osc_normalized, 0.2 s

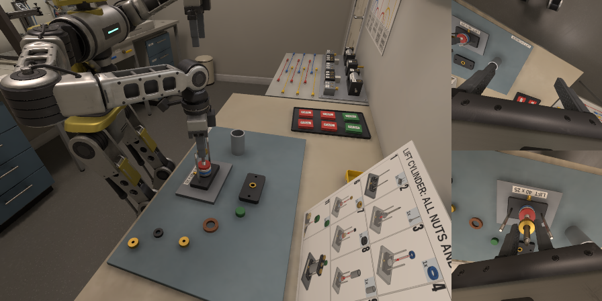R 432 -316 133, 0 0 -100, -14 99 0, 28. L 403 -26 359, 0 0 -100, 0 100 0, 110. Base. Camera 553 -843 526, -8 80 -60, 100 7 -5

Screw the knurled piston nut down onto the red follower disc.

[0.000, 0.000, -0.088, 0.000, 0.000, 0.000, 1.00, 0.000, 0.000, 0.000, 0.000, 0.000, 0.000, -1.00, 0.000, 0.000, 0.000]
